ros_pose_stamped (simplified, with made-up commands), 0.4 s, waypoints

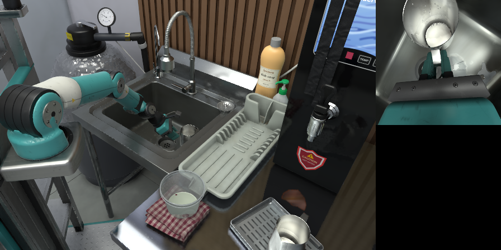R 597 343 659, 62 -5 -79, -8 -100 0, 14. Camera 515 -694 1554, 11 77 -63, 99 -14 0
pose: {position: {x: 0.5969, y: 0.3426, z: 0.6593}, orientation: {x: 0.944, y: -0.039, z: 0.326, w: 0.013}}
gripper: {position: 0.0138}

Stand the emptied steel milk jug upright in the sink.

pose: {position: {x: 0.5968, y: 0.3426, z: 0.6592}, orientation: {x: 0.944, y: -0.038, z: 0.327, w: 0.012}}
gripper: {position: 0.0458}
